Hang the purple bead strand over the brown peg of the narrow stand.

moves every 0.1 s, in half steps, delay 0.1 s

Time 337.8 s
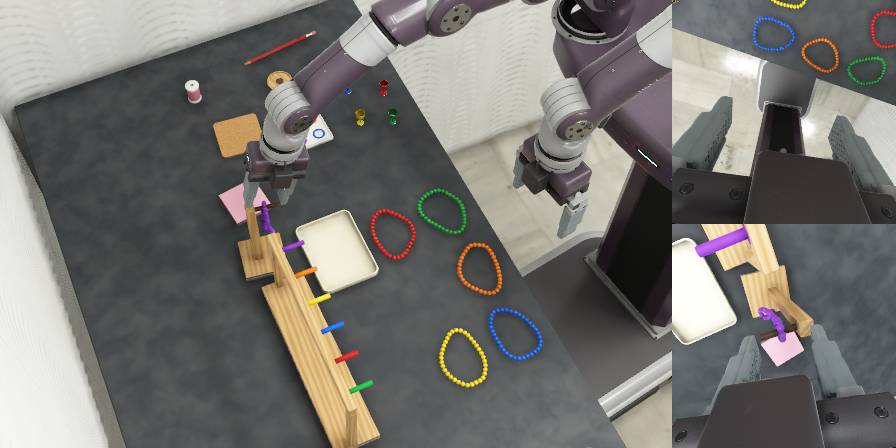C558 R460844479475597493407474475049e531758511 L566809449500600501447500585094e621708459

R550426514
R550428514501500498515
R541440511
R529458507
R515480505
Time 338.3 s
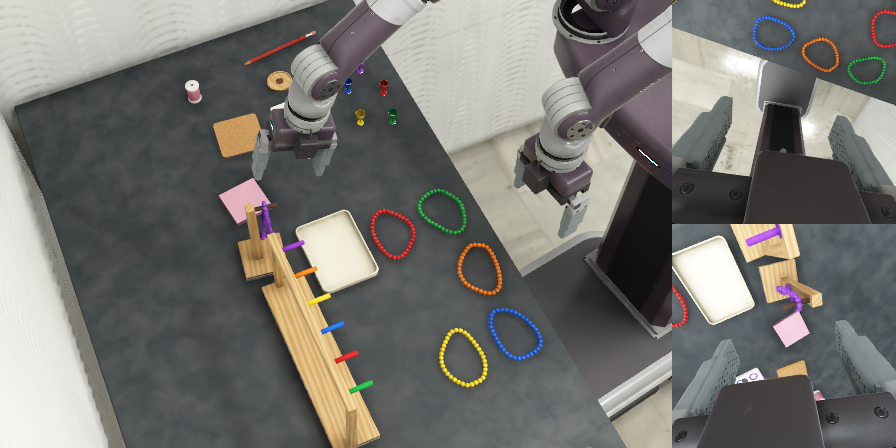C558 R471829482475596493407474475094e540741514 L567808449500600501447500585094e621708459

hold
R502498501500500500500
hold
R504496501
hold
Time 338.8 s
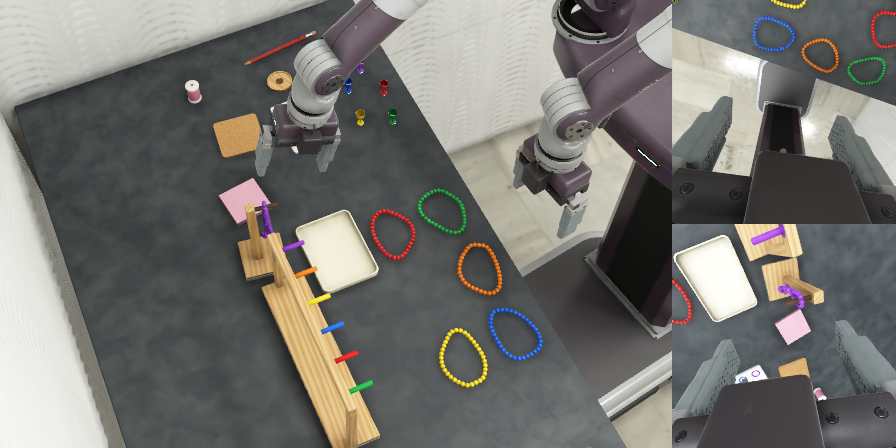C558 R471828482475597493407474475094e541740514 L567808449500600501447500585094e621708459

hold
hold
hold
hold
hold
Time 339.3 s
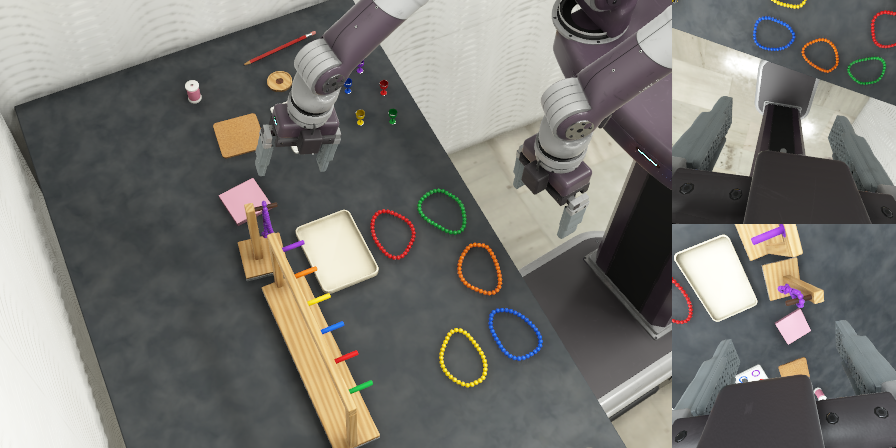C558 R471828482475597493407474475094e541740514 L567808449500600501447500585094e621708459

hold
hold
hold
hold
hold
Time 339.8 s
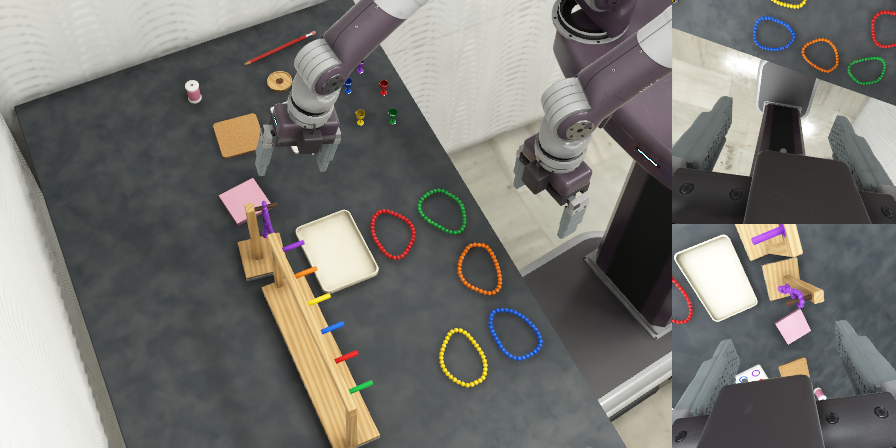C558 R471828482475597493407474475094e541740514 L567808449500600501447500585094e621708459

done
